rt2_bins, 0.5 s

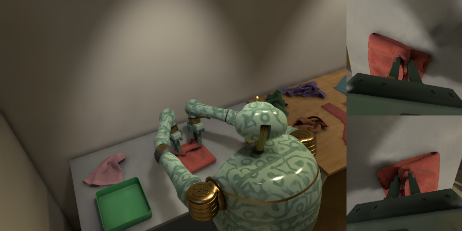R 569 -60 52, -37 7 -93, -93 -1 37, 22. L 573 67 53, -37 -7 -93, 93 0 -37, 22. Base. Camera -318 541 1152, 68 -35 -64, -50 -87 -6

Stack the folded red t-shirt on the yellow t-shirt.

0 122 128 130 128 92 127 148 123 127 130 127 90 128 147 128 128 128
